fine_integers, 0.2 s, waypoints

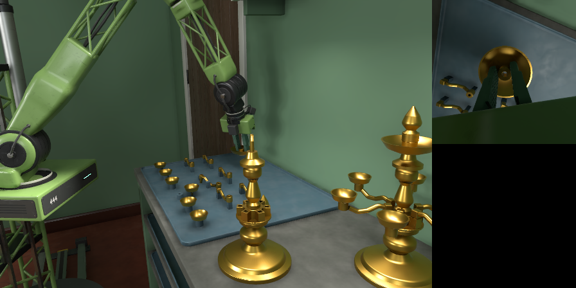R 743 249 832, 13 28 -95, 91 -42 0, 23. Base. Camera 810 -926 1170, -13 96 -25, 99 13 -5
74346,24872,83152,-24875,-15806,-3943,2329,0,0,0

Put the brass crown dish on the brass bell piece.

75359,20220,85451,-25407,-15075,-4028,973,2,-7,3
